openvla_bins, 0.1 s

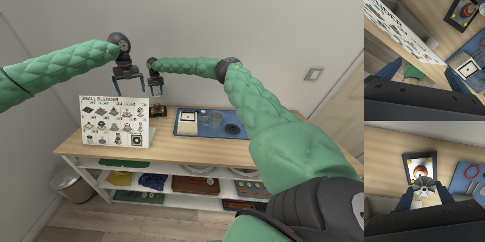R -190 -211 934, 0 79 61, 95 -19 24, 57. L -263 -156 637, -1 79 61, 91 -26 34, 110. Base. Camera 591, 0 -79 -62

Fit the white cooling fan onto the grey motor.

126 134 134 127 126 126 126 127 128 128 128 128 128 255 128 128 128
